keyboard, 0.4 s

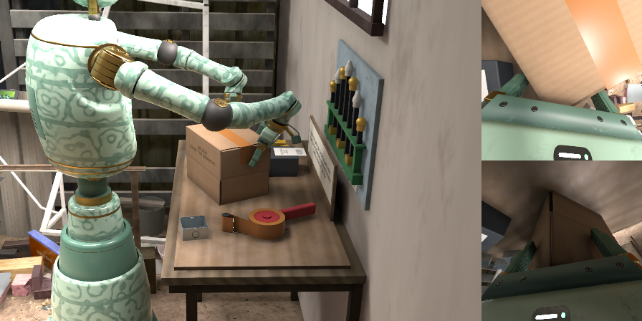R 76 744 1840, -38 91 15, -35 1 -93, 107. L -29 745 2031, -9 91 -41, -98 0 21, 106. Base. Camera 1693, 1 38 92, 100 -2 0

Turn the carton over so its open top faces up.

R> r14 w1 i1 l1 x1 L> r14 l1 x3
